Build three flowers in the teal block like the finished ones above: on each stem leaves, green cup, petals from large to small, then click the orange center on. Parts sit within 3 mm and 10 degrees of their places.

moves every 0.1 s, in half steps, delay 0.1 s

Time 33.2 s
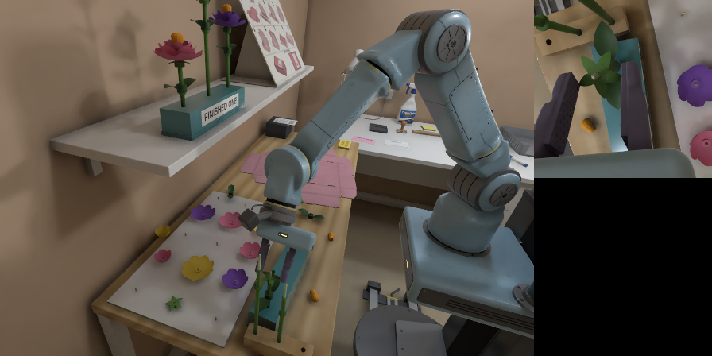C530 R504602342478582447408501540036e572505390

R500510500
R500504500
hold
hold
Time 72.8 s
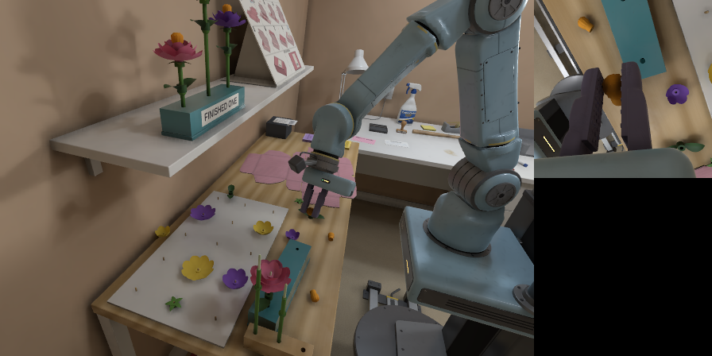C530 R526589374472586457416500554015e597488401

R471466459470500521500
R470474456468500520500
R468480455467502522500
R469486454469504523500
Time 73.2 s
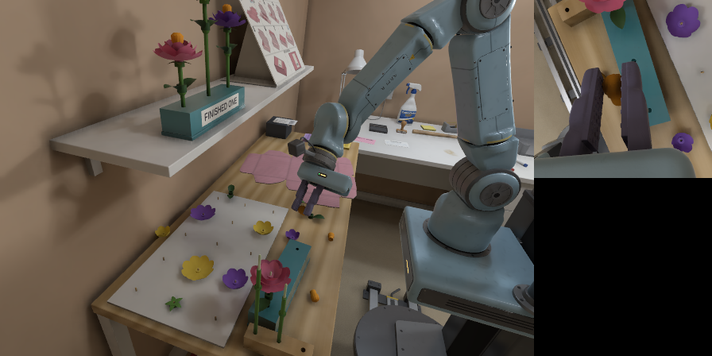C530 R519581365460568439417500555015e596488407

R471488450469502523500
R472492453469502523500
R474496454469502523500
R473502451469502523500
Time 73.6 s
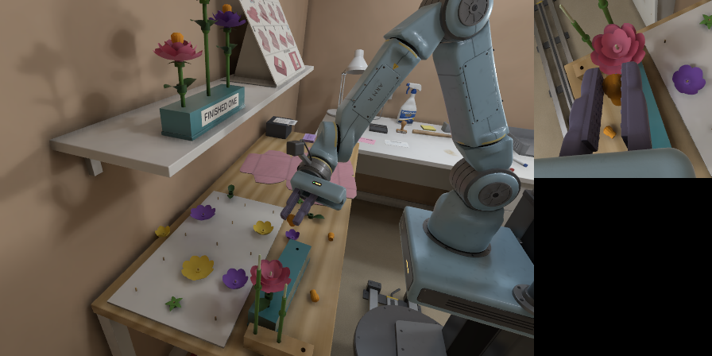C530 R513579354448544427418499557015e588492408

R475506452469502523500
R477512457471502522500e435548501
R480518463474502521500e434554503
R482528469480502517500
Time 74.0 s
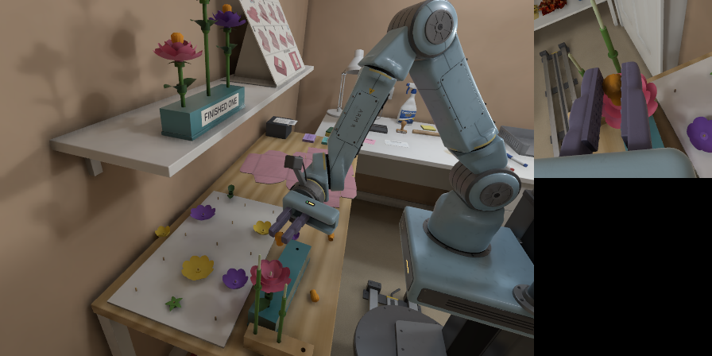C530 R507581344442518421419499559015e575501408

R487534476486502511500
R494532486492500507500
R498524495
R503510499
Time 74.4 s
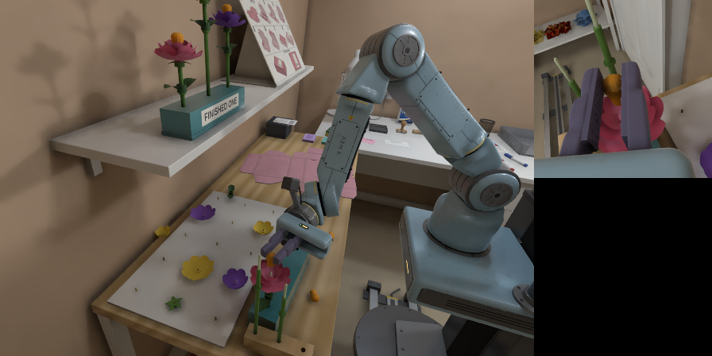C530 R505587340440506420420498560015e563512407

hold
R500500500
hold
R500502500
R500506500498500499500
R499510502
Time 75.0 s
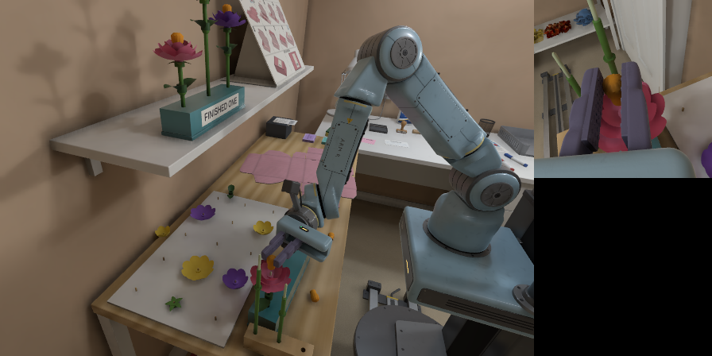C530 R505588340440506420420498560015e562513407

R499512502
R502512501
R500512500
R500510500
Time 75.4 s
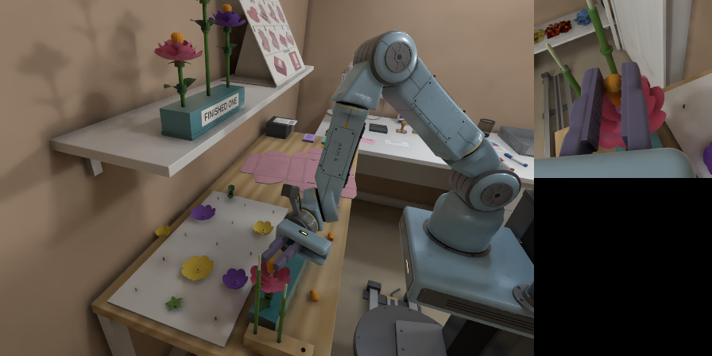C530 R505591340440506420420499560015e561515407

R500510500
R499510502
R497512501498500499500
R499510502
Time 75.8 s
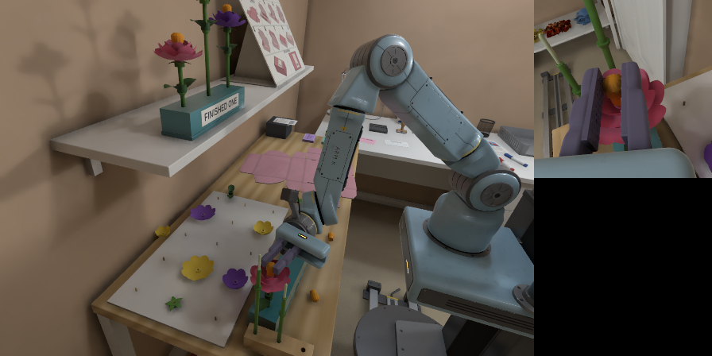C530 R505593340440505420420499560015e559517408

R500512500
R500512500
hold
hold
R500506500
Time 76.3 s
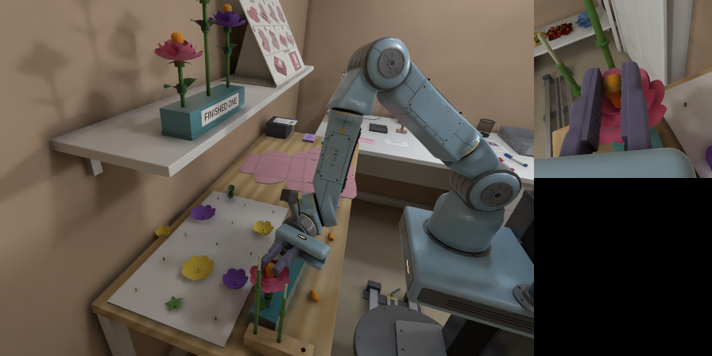C530 R505593340440504420420500560015e558518408

R500502500
R500496500
R499494502
R500494500
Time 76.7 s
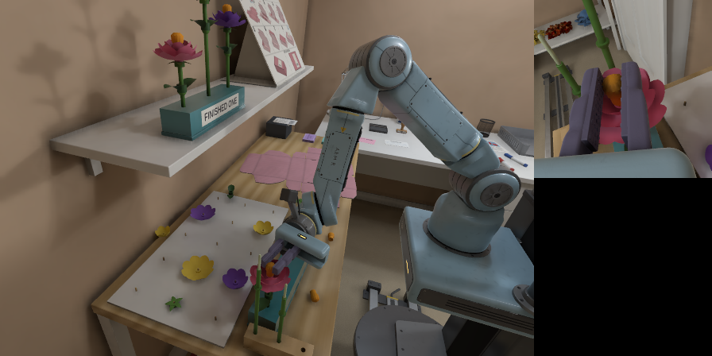C530 R505593340440505420420500560015e559518408

hold
R500498500
hold
hold
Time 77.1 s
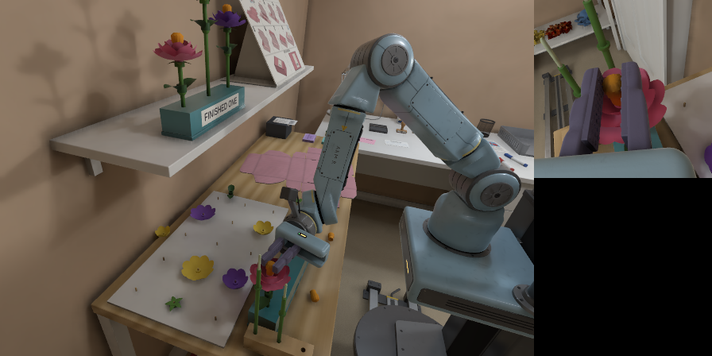C530 R505592340440505420420500560015e559517408

hold
R499504502
R501508503502500501500
hold
R500502500500500500510
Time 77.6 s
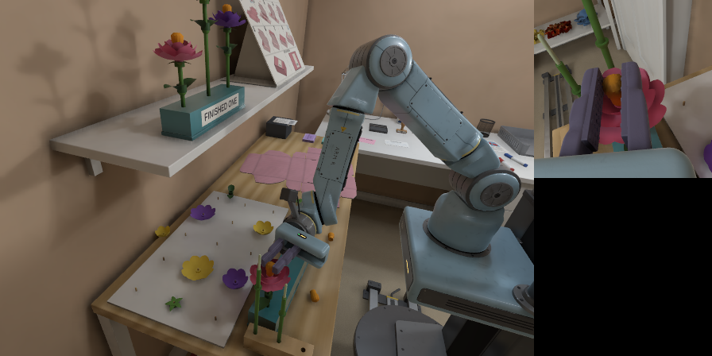C530 R505593341440505420420499560015e559517408

hold
hold
hold
hold
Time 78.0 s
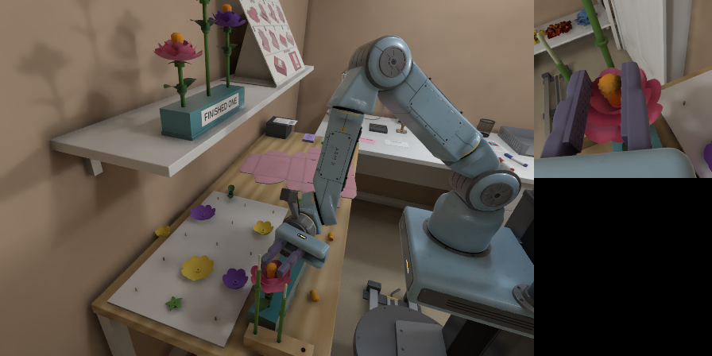C530 R505593341440505420420500560025e559518408

R500500500500500500492
hold
hold
hold
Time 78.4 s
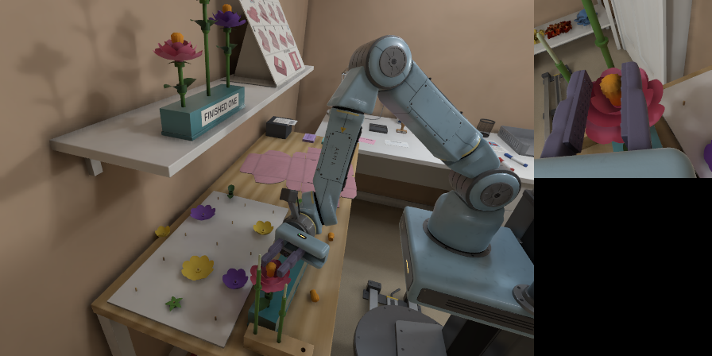C530 R505593341440505420420500560025e559518408

hold
hold
hold
hold
R500500500500500500508
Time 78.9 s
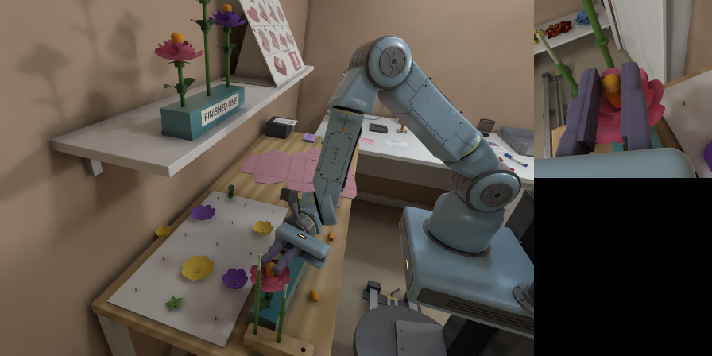C530 R505593341440505420420500560017e559518408

hold
hold
hold
R499496502
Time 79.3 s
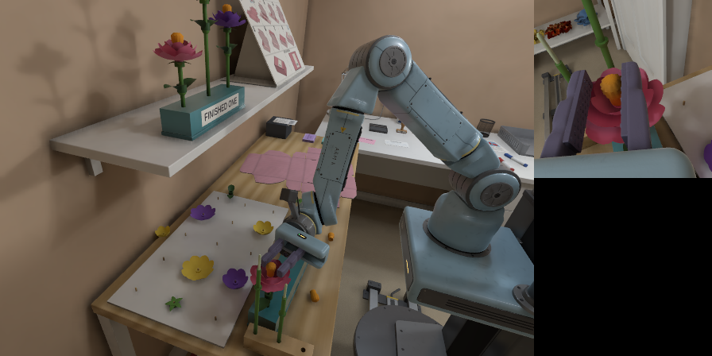C530 R505593341440505420420500560025e559518408

R498490508
R501480512
R506470514
R511468510504500497500
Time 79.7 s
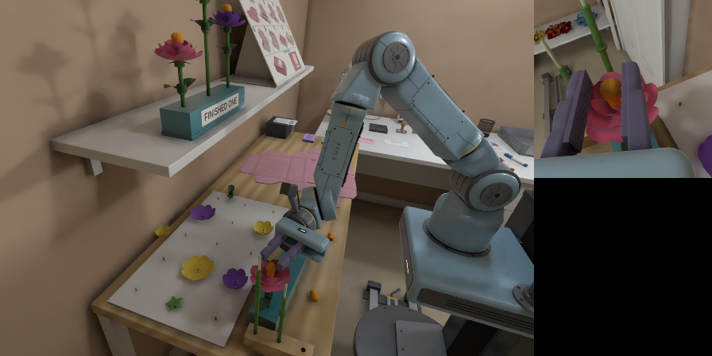C530 R505590342440505420420500560025e560516409

R513474506510498494500
R513484497517496488500
R515492487524496483500
R517498479528496480500
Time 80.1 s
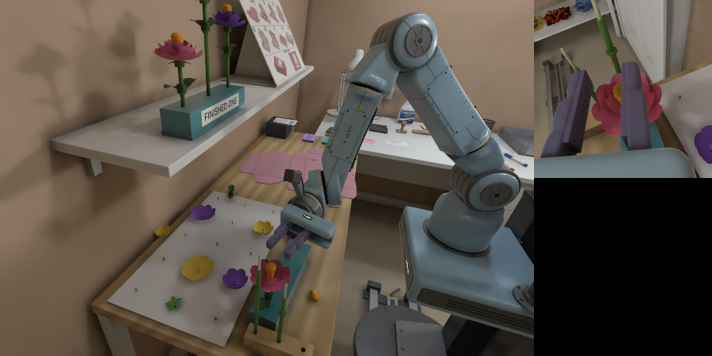C530 R508585343443517420419499558025e568507408

R516506477530494479500
R517510475530496479493
R518512473530500479500
R520518474531506477500
